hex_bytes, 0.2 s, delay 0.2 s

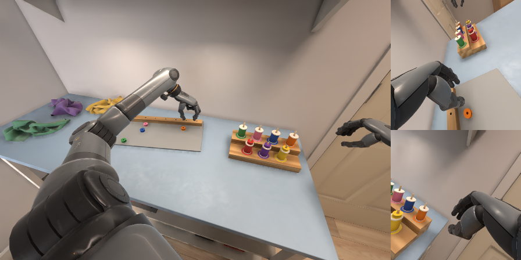R 526 368 396, -18 87 47, 7 -46 88, 23, tips 17 27 123, 25 66 125, 6 66 125, -14 67 121. L -31 440 624, 0 100 -1, -100 0 -9, 35, tips 17 -21 124, 26 -72 125, 6 -73 125, -13 -40 67. Base. Head 41 40. Camera 547, 0 64 77, 100 0 0

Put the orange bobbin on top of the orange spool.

800800800800800800C358008008008008008008008008008008008007C084D8DC800800800A39800800800800800800800800800800800800800800800800800
